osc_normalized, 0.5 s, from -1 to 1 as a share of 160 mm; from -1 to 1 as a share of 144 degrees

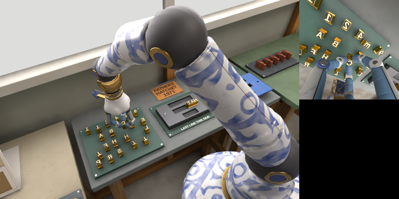R 517 34 55, -2 -5 -100, -35 -94 5, 15, tips 0 -13 146, 15 8 146, -14 7 146. Base. Camera 89 346 665, 49 -53 -69, -78 -63 -6

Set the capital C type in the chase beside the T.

[-0.305, -0.561, 0.063, -0.010, -0.021, -0.011, 1.00, 0.000, 0.000, 0.000, 0.000, 0.000, 0.000, 0.000, 0.000, 0.000, 0.000, 0.000, 0.000]
